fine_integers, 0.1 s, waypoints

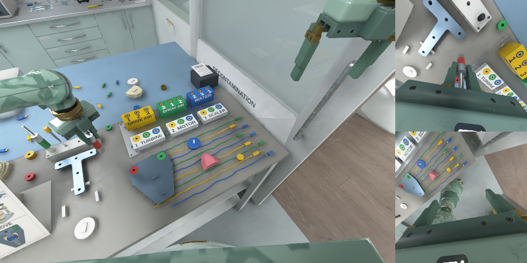R 387 -276 407, 0 0 -100, 0 -100 0, 110. L 461 325 137, 1 1 -100, 82 -57 0, 21. Base. Head -4 51. Camera 107 -5 592, 62 -4 -78, -6 -100 0
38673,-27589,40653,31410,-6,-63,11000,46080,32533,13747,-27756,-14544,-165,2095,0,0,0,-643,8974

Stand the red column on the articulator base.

38650,-27640,40705,31406,12,11,11000,43343,27591,13703,-29913,-9382,-12,1100,39,-41,-6,-643,8974
